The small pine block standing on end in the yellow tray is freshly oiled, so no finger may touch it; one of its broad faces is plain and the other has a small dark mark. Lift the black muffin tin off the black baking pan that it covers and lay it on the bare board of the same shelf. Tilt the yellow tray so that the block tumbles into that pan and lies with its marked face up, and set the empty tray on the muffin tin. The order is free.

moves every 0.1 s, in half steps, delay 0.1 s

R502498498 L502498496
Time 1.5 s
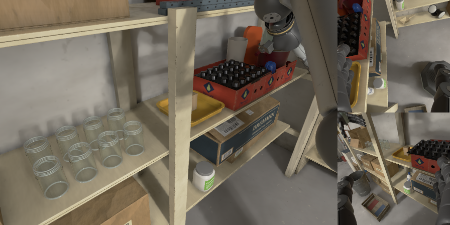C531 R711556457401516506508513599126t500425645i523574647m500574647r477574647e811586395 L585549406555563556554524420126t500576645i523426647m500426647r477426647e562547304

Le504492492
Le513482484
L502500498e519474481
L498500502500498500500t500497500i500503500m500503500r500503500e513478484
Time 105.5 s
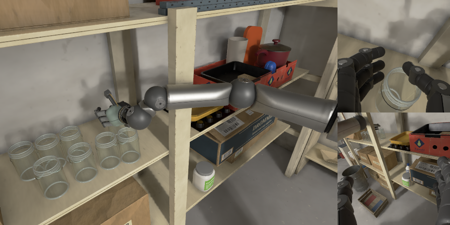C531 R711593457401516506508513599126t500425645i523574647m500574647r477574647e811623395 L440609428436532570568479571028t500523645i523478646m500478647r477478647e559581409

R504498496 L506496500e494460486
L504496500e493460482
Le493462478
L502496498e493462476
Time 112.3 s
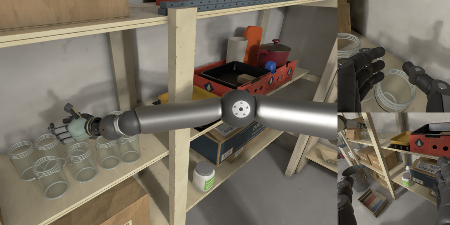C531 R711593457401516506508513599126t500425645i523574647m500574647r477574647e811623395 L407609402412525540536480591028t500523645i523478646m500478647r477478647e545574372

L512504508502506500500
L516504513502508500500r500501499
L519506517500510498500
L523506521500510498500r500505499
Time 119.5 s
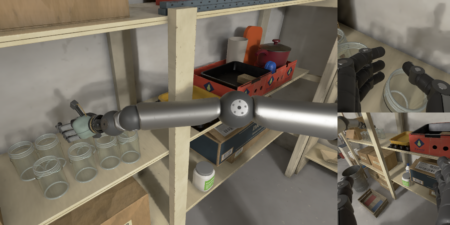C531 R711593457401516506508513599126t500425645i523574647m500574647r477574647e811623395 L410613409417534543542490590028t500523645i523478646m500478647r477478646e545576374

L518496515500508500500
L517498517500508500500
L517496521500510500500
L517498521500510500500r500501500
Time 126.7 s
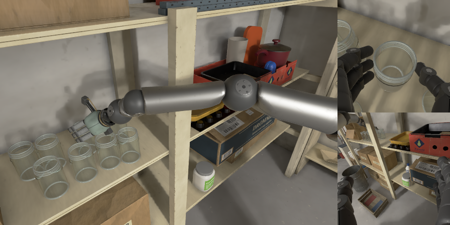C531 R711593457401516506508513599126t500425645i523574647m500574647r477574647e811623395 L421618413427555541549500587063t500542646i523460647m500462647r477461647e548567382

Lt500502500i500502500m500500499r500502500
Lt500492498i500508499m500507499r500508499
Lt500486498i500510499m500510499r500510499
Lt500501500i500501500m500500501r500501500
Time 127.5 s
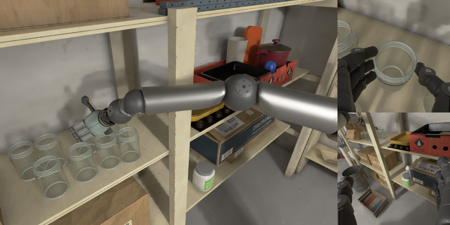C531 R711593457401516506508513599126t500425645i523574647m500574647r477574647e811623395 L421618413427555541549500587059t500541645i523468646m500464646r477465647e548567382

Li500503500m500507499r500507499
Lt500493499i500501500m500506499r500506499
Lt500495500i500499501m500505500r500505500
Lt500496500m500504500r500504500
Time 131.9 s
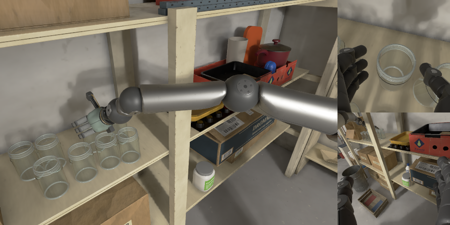C531 R711593457401516506508513599126t500425645i523574647m500574647r477574647e811623395 L427613415436555554564499577084t500551645i523451647m500450646r477450646e547566379

L549464476502500504500e534434547
L569476470506500506500m500499500r500499500e544430556
L585486465506500506500t500501500e546440556
L593492459506500506500e546452550
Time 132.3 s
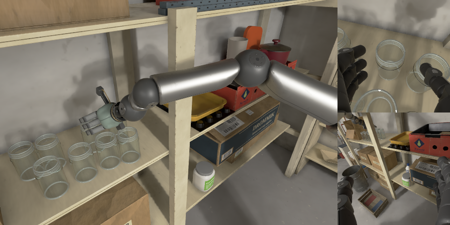C531 R711593457401516506508513599126t500425645i523574647m500574647r477574647e811623395 L439607410434551555563500577085t500552645i523449647m500449647r477449647e554552388

L598492457508500508500e541460539
R502498496 L595492459508502508500e533466527
L589492461506502506500e527472517
L569494470506500504500e520472501
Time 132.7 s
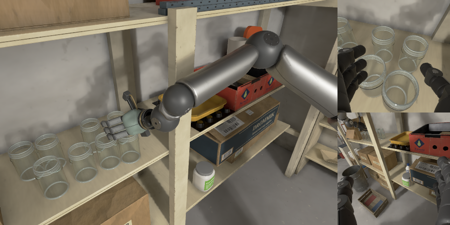C531 R711593457401516506508513599126t500425645i523574647m500574647r477574647e811623395 L459605401430544557563500577086t500552645i523449647m500449647r477449647e564543397

L545496480504500504500e512470486
L524498489e507478484
Le502492494
hold
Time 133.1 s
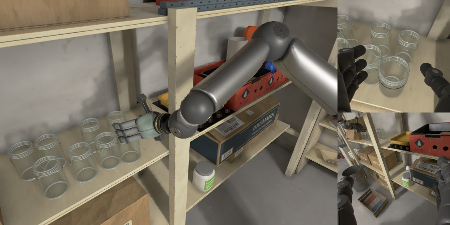C531 R711593457401516506508513599126t500425645i523574647m500574647r477574647e811623395 L468604398429541558563500578086t500552645i523449647m500449647r477449647e567537396

hold
hold
hold
L510502494502498502500t500501500i500499500m500499500r500499500
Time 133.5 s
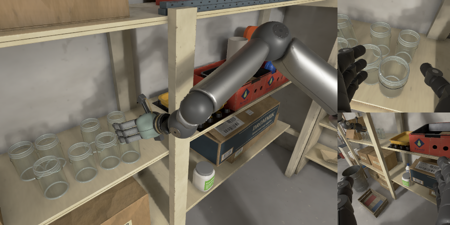C531 R711593457401516506508513599126t500425645i523574647m500574647r477574647e811623395 L467604398429541558563500577086t500552645i523449647m500449647r477449647e567537396

L518508495504492506500
L530518493508486510500
L540528493512482514500t500501500
L536540495510480514500
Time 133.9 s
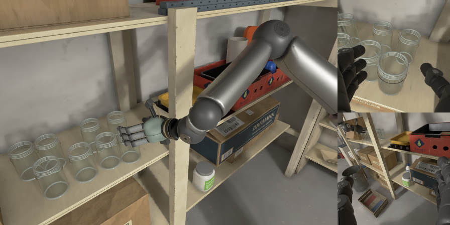C531 R711593457401516506508513599126t500425645i523574647m500574647r477574647e811623395 L472607397423534554557500582087t500553645i523448647m500449647r477449647e568536398

L526552497508482512500
L512562502506486510500
L500566504506490508500e473524485
L490554508504494506500e473520477
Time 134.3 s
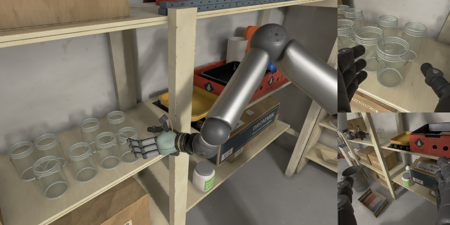C531 R711593457401516506508513599126t500425645i523574647m500574647r477574647e811623395 L476619397414524546547500588087t500553645i523448647m500449647r477448647e568539399

L486542510504496504500
L482526511
L478514511500498500500
L476508511
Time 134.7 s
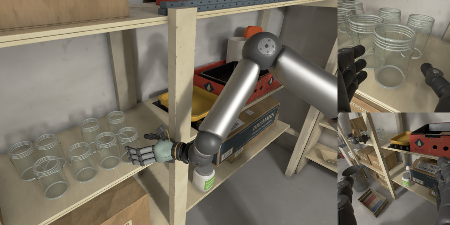C531 R711593457401516506508513599126t500425645i523574647m500574647r477574647e811623395 L472628400413521544545500589087t500553645i523448647m500448647r477448647e562543395

L478506509
L484504505
L492502502
L498500500
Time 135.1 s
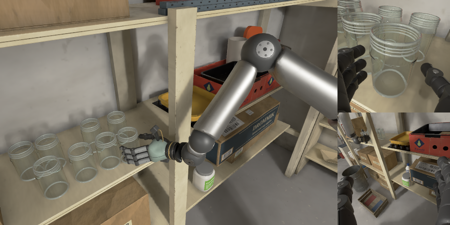C531 R711593457401516506508513599126t500425645i523574647m500574647r477574647e811623395 L467630402413521544545500590087t500553645i523448647m500449647r477448647e561544393

hold
hold
hold
L500498498t500499500m500501500r500501500
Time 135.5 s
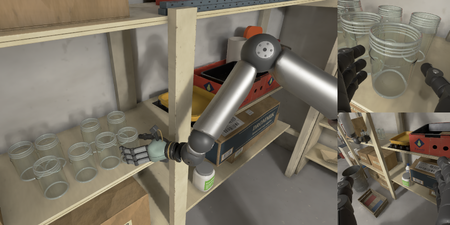C531 R711593457401516506508513599126t500425645i523574647m500574647r477574647e811623395 L467630402413521543544500590087t500553645i523448647m500448647r477448647e561544393

L498498498t500495500i500501500m500502500r500502500
L496498500t500499500
L496498500t500498500m500501500r500501500
Lt500501500i500501500
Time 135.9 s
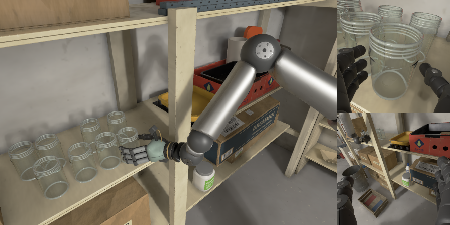C531 R711593457401516506508513599126t500425645i523574647m500574647r477574647e811623395 L466630403413521544544500590084t500551645i523449647m500450647r477450647e560544392

hold
Lt500499500m500502500r500502500
Lt500496500i500504500m500505500r500505500
Lm500505500r500505500
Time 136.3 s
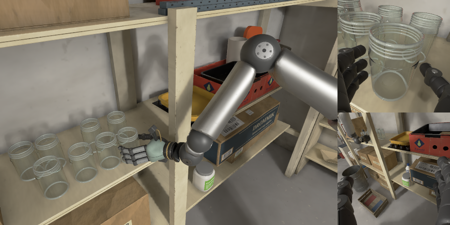C531 R711593457401516506508513599126t500425645i523574647m500574647r477574647e811623395 L466630403413521543544500590083t500551645i523449647m500451647r477451646e560544392

Lt500496500i500504500m500505500r500505500
Li500504500m500505500r500505500
Lt500498500i500505500m500501500r500505500
Lt500498500i500505500r500505500
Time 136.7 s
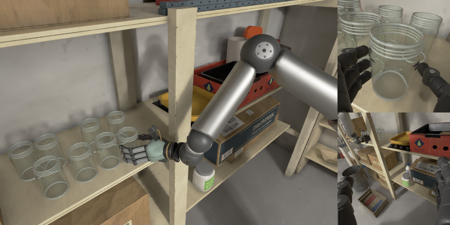C531 R711593457401516506508513599126t500425645i523574647m500574647r477574647e811623395 L466630402413521543544500590075t500547645i523454647m500455647r477457646e560544392

Lt500497500i500505500m500499500r500505500
Lt500496500i500499500r500501500
Lt500499500i500500499m500501500
Lt500496500i500502500m500503500r500502500
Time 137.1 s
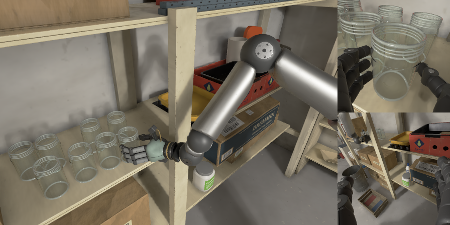C531 R711593457401516506508513599126t500425645i523574647m500574647r477574647e811623395 L466630403413522543544500590074t500546645i523456647m500455647r477459647e560544392

Lt500492500i500505500m500505500r500505500
Lt500491500m500505500r500506500
Lt500490500i500506500m500505500r500506500
hold
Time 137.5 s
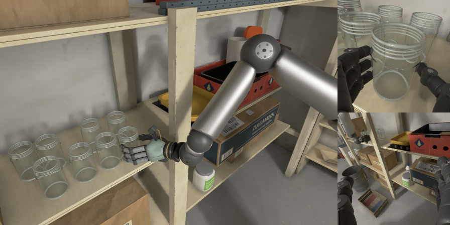C531 R711593457401516506508513599126t500425645i523574647m500574647r477574647e811623395 L466630403413522543544500590070t500545645i523457647m500457647r477460647e560544392

Lt500491499r500506499
hold
hold
L504498498500504500500
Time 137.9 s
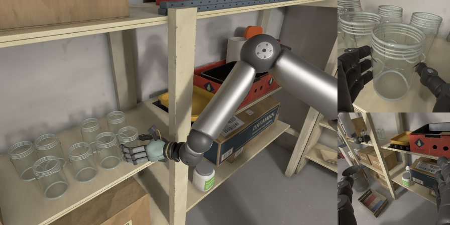C531 R711593457401516506508513599126t500425645i523574647m500574647r477574647e811623395 L466630403413522543544500590070t500545645i523458647m500458647r477460646e560544392

L504496502500508500500
L506496508502514500500e490524508
L508496512502520502500e486536508
L506496512500524502500e482544505
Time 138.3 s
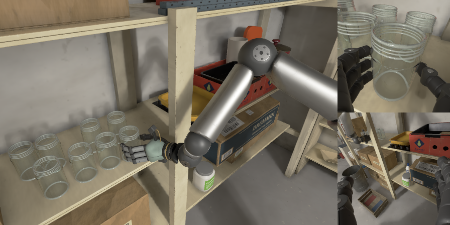C531 R711593457401516506508513599126t500425645i523574647m500574647r477574647e811623395 L466630404416521550551500586070t500545645i523458647m500458647r477460646e559547394

L504496510500528500500e478546495
L504496510502528500500
L500496508502528502500
L500496508502526502500e475530465
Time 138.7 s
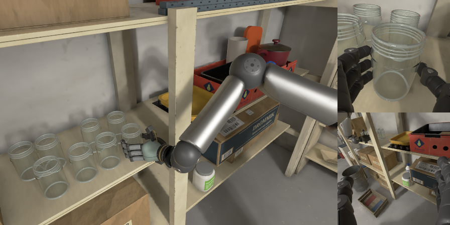C531 R711593457401516506508513599126t500425645i523574647m500574647r477574647e811623395 L467630407428522565567500574070t500545645i523458647m500458647r477460646e555556393

L500496504500522500500e475522457
L502496504502516500500
L502496502502510500500e491506476
L502496500500506500500
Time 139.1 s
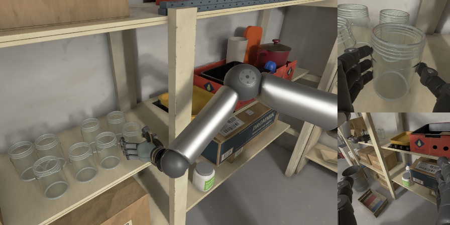C531 R711593457401516506508513599126t500425645i523574647m500574647r477574647e811623395 L467630409438521575577500564070t500545645i523458647m500458647r477460646e550561386

hold
hold
L502496498
Lt500493500i500504500m500503500r500504500
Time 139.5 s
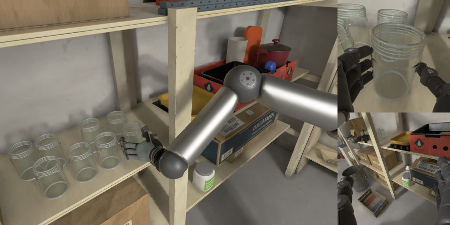C531 R711593457401516506508513599126t500425645i523574647m500574647r477574647e811623395 L467630409439522576578500562070t500545645i523458647m500458647r477460646e550562384

Lt500498500i500501500m500501500r500501500
Lt500501500i500499500m500499500r500499500
hold
Lt500501500i500499500m500499500r500499500
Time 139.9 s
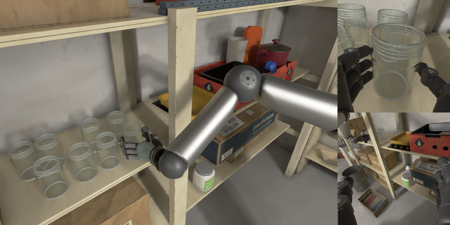C531 R711593457401516506508513599126t500425645i523574647m500574647r477574647e811623395 L467630409439522576578500562072t500546645i523457647m500457647r477459646e550562384

Lt500501500i500499500m500499500r500499500
Lt500503500i500497500m500497500r500497500
Lt500507500i500493500m500493500r500491500
Lt500505500i500494500
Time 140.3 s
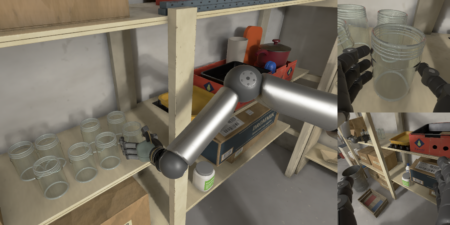C531 R711593457401516506508513599126t500425645i523574647m500574647r477574647e811623395 L467630410439522576578500562076t500548645i523455647m500455647r477457646e550562384

hold
hold
hold
hold
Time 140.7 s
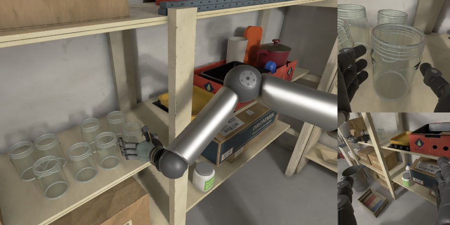C531 R711593457401516506508513599126t500425645i523574647m500574647r477574647e811623395 L467630410439522576578500562085t500552645i523450647m500450647r477450646e550562384

hold
R502494498e500494502 L502492498e500496500
R502480498e500480502 L502480498e500482500
R502464496e498466502 L502462498e500468500
